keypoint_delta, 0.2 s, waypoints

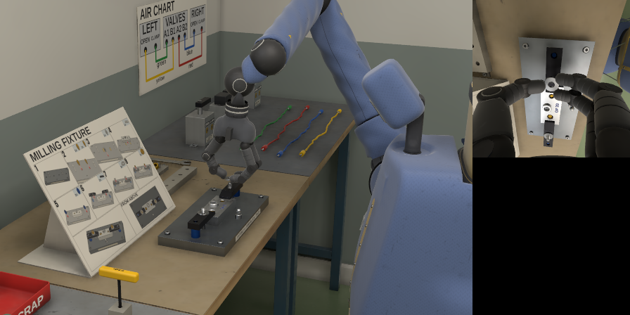R -6 676 1773, -8 100 3, 93 8 -35, 14, tips 0 -21 159, 15 16 160, -15 15 160. Base. Camera 766, 1 33 94, 100 -2 0

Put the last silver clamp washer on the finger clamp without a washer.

R501506499511501495484499505t500504498i500498499m500497499 B500500500
